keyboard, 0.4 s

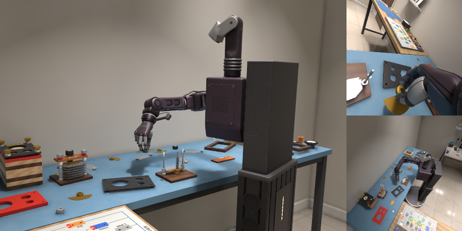R -110 339 1294, -1 100 1, -36 0 -93, 17, tips 12 23 105, 20 53 105, 5 54 105, -8 33 51, -17 31 48. Base. Camera 455, 0 15 99, 100 -1 0

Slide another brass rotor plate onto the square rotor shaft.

> d94 r27 s10 q8 x15
